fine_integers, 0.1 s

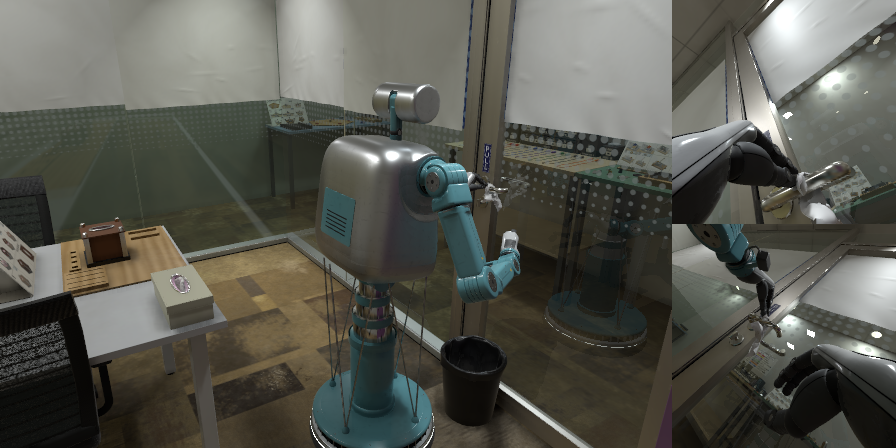R 507 -143 842, 72 47 -50, 42 28 86, 30, tips 15 24 124, 24 69 126, 7 70 125. L 570 61 1016, 95 -5 -29, -30 -22 -93, 0, tips 12 -44 125, 21 -49 125, 3 -49 127. Base. Camera -866 -1213 1517, 48 81 -34, 86 -52 -2
50655,-14289,84244,11279,20902,12006,3009,1501,2449,12446,2414,6942,12566,681,6974,12512,56988,6062,101595,-15958,13311,-12348,0,1246,-4352,12532,2115,-4926,12531,285,-4926,12673,0,0,0

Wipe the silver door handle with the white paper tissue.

50705,-14270,84198,11286,20901,12004,3027,1508,2430,12448,2417,6945,12564,683,6976,12509,56823,6212,99604,-15050,11558,-14221,0,1656,-6106,11931,2019,-3840,12036,487,-4145,12272,-4,17,-1
